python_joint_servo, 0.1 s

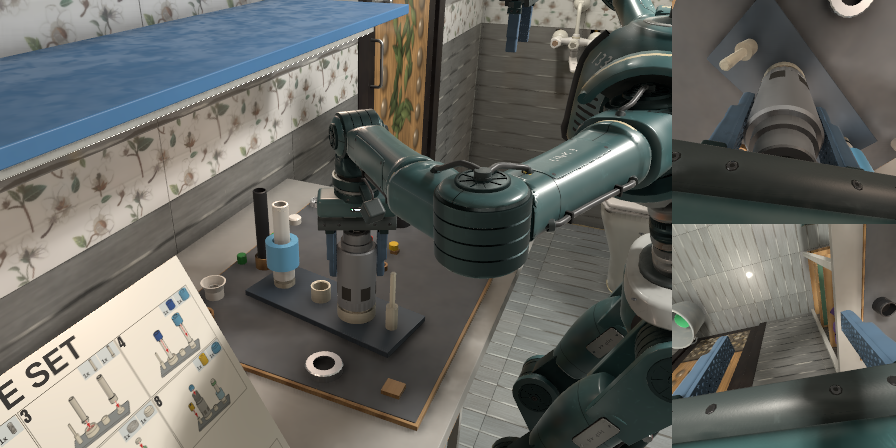R joints 138 70 -100 120 -57 111 -125, 309 -298 1191, 0 0 -100, 0 100 0, 110. L joints 82 70 -85 117 -94 89 163, 393 309 956, 0 0 -100, 90 44 0, 59. Torso joints 413. Base. Camera 68 1016 1427, 40 -79 -46, -89 -45 -1
right.servo_j([2.407, 1.218, -1.749, 2.091, -0.999, 1.944, -2.185])
right.gripper.move(0.110)
left.servo_j([1.428, 1.224, -1.486, 2.039, -1.632, 1.547, 2.839])
left.gripper.move(0.059)
torso.move(0.413)
base.move(0.000, 0.000, 0.000)

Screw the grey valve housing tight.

right.servo_j([2.407, 1.217, -1.749, 2.090, -0.999, 1.944, -2.185])
left.servo_j([1.424, 1.222, -1.480, 2.034, -1.633, 1.550, 2.627])
left.gripper.move(0.054)
